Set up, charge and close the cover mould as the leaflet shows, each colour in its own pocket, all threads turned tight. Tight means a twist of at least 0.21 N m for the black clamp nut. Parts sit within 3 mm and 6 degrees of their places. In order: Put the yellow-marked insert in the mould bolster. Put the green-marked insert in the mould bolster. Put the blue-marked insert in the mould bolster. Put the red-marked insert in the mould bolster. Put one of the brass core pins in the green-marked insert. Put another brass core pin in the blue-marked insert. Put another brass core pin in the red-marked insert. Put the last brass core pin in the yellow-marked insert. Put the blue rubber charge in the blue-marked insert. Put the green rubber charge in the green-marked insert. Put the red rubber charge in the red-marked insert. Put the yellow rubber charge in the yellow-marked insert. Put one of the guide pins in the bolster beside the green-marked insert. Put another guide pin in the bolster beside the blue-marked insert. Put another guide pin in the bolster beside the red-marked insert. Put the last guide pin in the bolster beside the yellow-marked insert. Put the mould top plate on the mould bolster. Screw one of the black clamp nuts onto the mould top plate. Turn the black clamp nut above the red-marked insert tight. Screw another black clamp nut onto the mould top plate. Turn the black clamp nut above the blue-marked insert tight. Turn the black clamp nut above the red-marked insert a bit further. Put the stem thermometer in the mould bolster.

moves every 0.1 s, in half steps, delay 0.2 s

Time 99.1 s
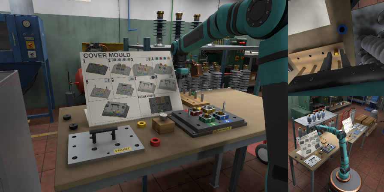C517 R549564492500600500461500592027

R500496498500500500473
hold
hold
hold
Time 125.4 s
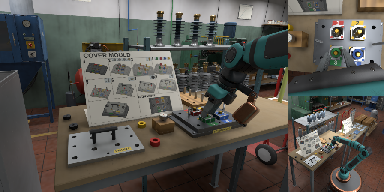C517 R560561402475591532579500562042

R479456485495492495500
R463442475491486494500
R439436463488480491500
R419440450487476487503
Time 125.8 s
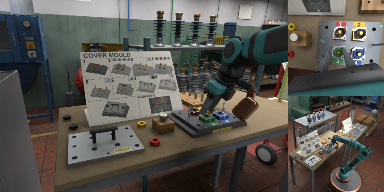C517 R557555400476593528576500565042

R405454441485472484500
R398470437485472484500
R394492434485472484500
R392508434485472484500
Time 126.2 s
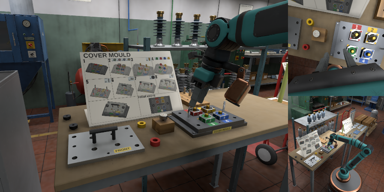C517 R541546391481597518565499576045

R394528434486470482500
R398544437486470482500
R408564444486472482500
R423578451487474485500
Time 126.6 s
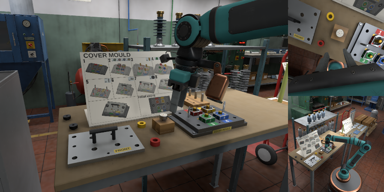C517 R523550379491599507551498586045

R445580463491478488500
R463572473494484490500
R481554485497490495500
R491536494
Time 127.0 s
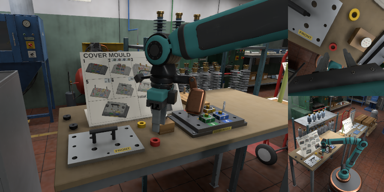C517 R512563373499600501539499592045

hold
R500506498
hold
hold
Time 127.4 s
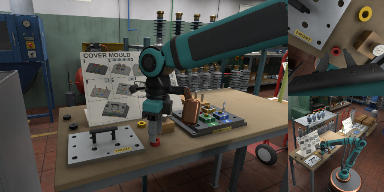C517 R510568372500600500537500593045

hold
R500504498
R500510500
R500514500
R500514500
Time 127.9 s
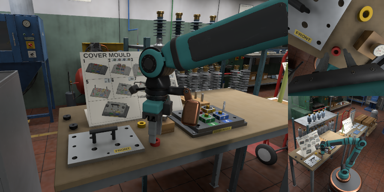C517 R510569372500600500537500593045

R500510498
hold
hold
hold
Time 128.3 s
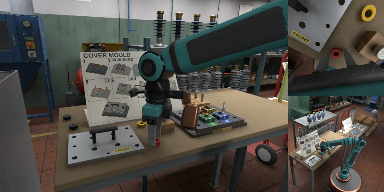C517 R510571372500600500537500593045

R502498499500500500482
hold
hold
hold
R502494500
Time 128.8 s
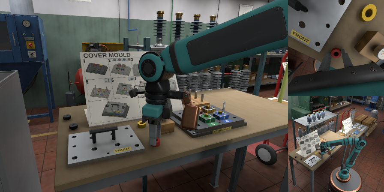C517 R510571372500600500537500593030

R501486502500500500496
R507470506500498500500
R515454514500496500500
R529436527500494500500
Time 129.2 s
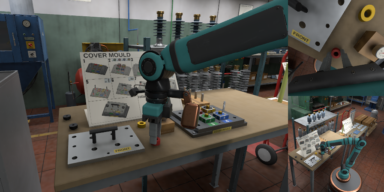C517 R511569372500600500537500593029

R541424543500490500500
R555422556500488500500
R566428569500488500500
R574440577500488498500
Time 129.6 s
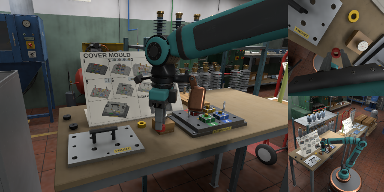C517 R517557379500600500532500595029

R581452585500488498500
R584464588502488499500
R586474590502488499500
R588486588502486499500
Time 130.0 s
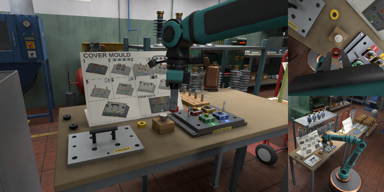C517 R530548393499600499524501597029

R588498588502486499500
R581512585502488499500
R571526574500490498500
R556536558500492498500
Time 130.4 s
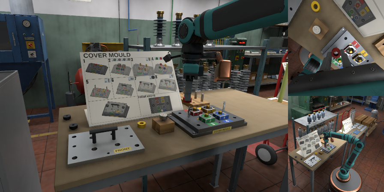C517 R545547409499600500516500599029

R540540540
R526536522502496499500
R512526509
R505514503
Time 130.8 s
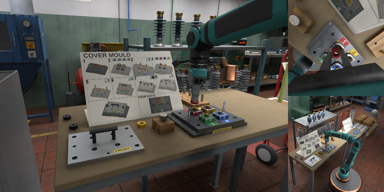C517 R553554417499600499512501599029

R500506498
R500500498
hold
hold
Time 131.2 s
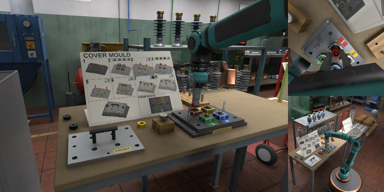C517 R553556418500600500512500599029

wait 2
R499500498
R498504500
R498508500
R500510498
R500510498
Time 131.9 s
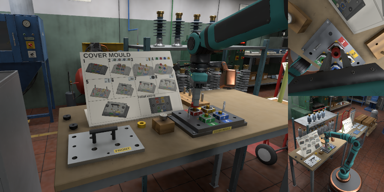C517 R553557418500600500512500599029

R500510498
R500510498
R500510498
R500510498
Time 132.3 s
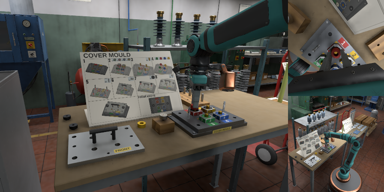C517 R553559418500600500512500599029

R500510498
R500510498
R500508498
R500506498
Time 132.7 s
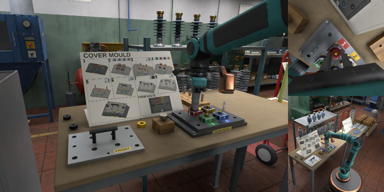C517 R553561418500600500512500599030

hold
hold
hold
R500498498500500500512
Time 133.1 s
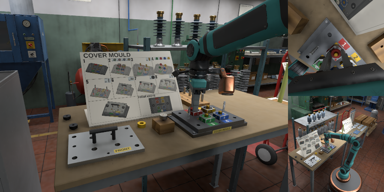C517 R553562418500600500512500599031

hold
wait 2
R500496498
R500488498
R497478497500498500500
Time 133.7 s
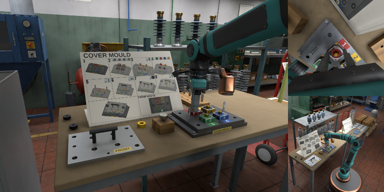C517 R553562418500600500512500599043

R485464492500492500500
R470452489500486500500
R448448484500478500500
R429450477500470500503
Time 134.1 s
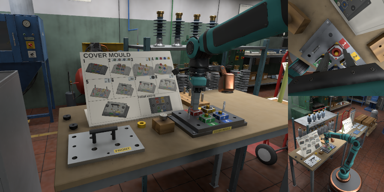C517 R551558417500600500509500600043

R412462473500464500500
R401474469500460500500
R395486467500458502500
R391496464500456502500
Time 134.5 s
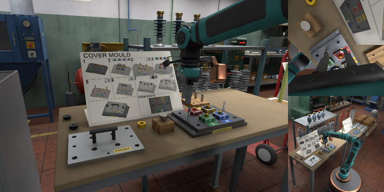C517 R539550414501600500491500600046

R391506464500456502500
R393516465500456502500
R397528468500458502500
R404540469500460502500
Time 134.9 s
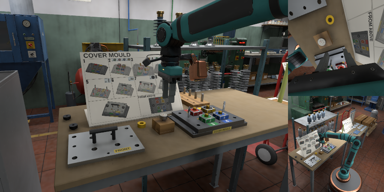C517 R520550408501600500465500594046

R420554475500466502500
R439562480500472502500
R462562487500480502500
R479556491500488502500
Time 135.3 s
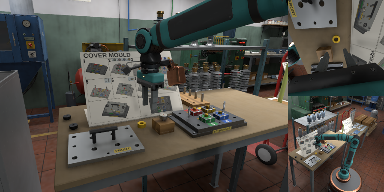C517 R503558403501600500444500583046

R493540496
R499524498
R500510498500500500500
hold
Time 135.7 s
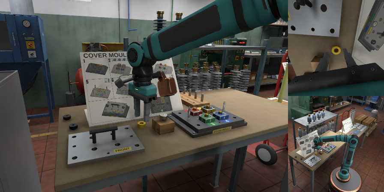C517 R499567402500600500438500579046

hold
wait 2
R500504500
R500510500
R500516500
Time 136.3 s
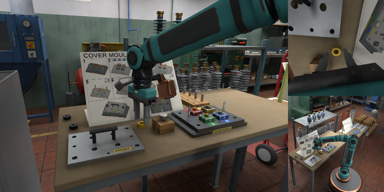C517 R499568402500600500438500579046

R502516500
R502510499
hold
hold
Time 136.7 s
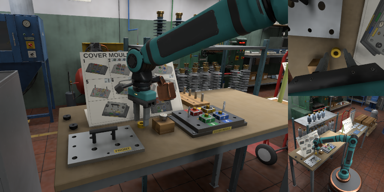C517 R499571402500600500438500579046

R500498500500500500482
hold
hold
hold
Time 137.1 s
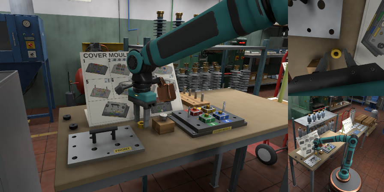C517 R499571402500600500438500579030

R502496499500500500497
R502490499
R502478499
R508460500
R518444504
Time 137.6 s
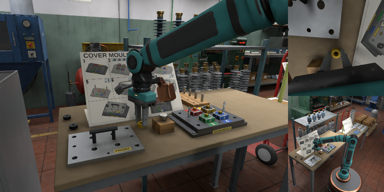C517 R499570402500600500438500579029

R538434511
R558430518
R580438525
R599450531
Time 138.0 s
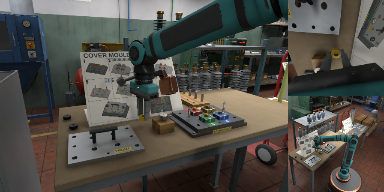C517 R503561403500600500438500579029

R611462534
R617470536
R619478536
R620484538
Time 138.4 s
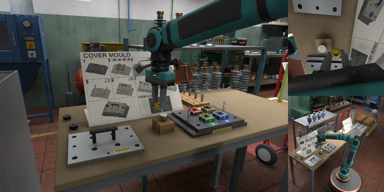C517 R520553409500600499438500579029

R620488538
R620492538
R621496537
R619500536
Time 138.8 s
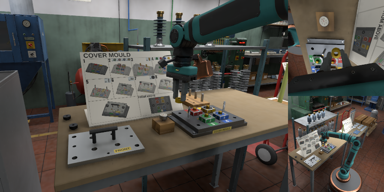C517 R541550416499600499438500579029

R610510532
R594518528
R569526520
R546526513
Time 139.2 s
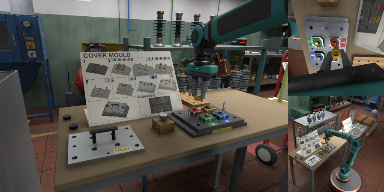C517 R561551422499600499438500579029

R525522506
R512516503
hold
R500504498
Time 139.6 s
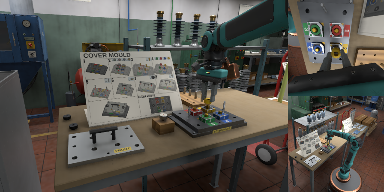C517 R569555425500600500438500579029

hold
hold
hold
hold
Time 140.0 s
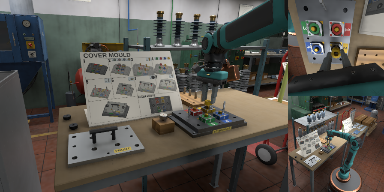C517 R569556425500600500438501579029

R499502498
R499504498
R499508498
R500508498
R500510498
R500510498
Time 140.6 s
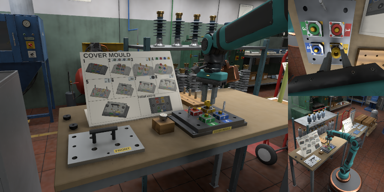C517 R569557425500600500438501579029

R500510498
R500510498
R500510498
R500510498
